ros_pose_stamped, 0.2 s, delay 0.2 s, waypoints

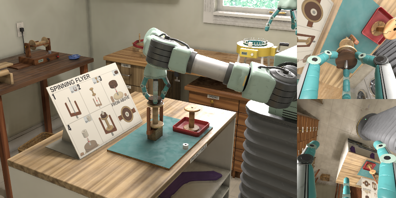R 305 -424 413, 0 0 -100, 0 100 0, 142, tips 0 -82 147, 71 41 147, -71 41 147. L 561 181 189, 0 0 -100, -32 -95 0, 47, tips 0 31 145, 28 -16 145, -27 -16 145. Base. Camera -394 1289 745, 62 -70 -36, -75 -67 0
right_pose: {position: {x: 0.3054, y: -0.4240, z: 0.4131}, orientation: {x: -0.001, y: -1.000, z: -0.002, w: 0.001}}
right_gripper: {position: 0.1421}
right_thumb: {thumb_x: 0.0000, thumb_y: -0.0818, thumb_z: 0.1467}
right_index: {index_x: 0.0707, index_y: 0.0408, index_z: 0.1467}
right_middle: {middle_x: -0.0707, middle_y: 0.0408, middle_z: 0.1467}
left_pose: {position: {x: 0.5607, y: 0.1814, z: 0.1893}, orientation: {x: -0.987, y: 0.163, z: 0.001, w: 0.001}}
left_gripper: {position: 0.0470}
left_thumb: {thumb_x: 0.0000, thumb_y: 0.0312, thumb_z: 0.1451}
left_index: {index_x: 0.0277, index_y: -0.0159, index_z: 0.1453}
left_middle: {middle_x: -0.0269, middle_y: -0.0161, middle_z: 0.1453}
base: {forward: 0.0000, left: 0.0000, turn_left: 0.000}

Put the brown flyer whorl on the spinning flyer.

right_pose: {position: {x: 0.3055, y: -0.4243, z: 0.4129}, orientation: {x: -0.001, y: -1.000, z: -0.001, w: 0.000}}
left_pose: {position: {x: 0.5612, y: 0.1814, z: 0.1890}, orientation: {x: -0.837, y: 0.548, z: 0.002, w: -0.002}}
left_gripper: {position: 0.0500}
left_thumb: {thumb_x: 0.0000, thumb_y: 0.0338, thumb_z: 0.1452}
left_index: {index_x: 0.0299, index_y: -0.0171, index_z: 0.1455}
left_middle: {middle_x: -0.0284, middle_y: -0.0170, middle_z: 0.1456}
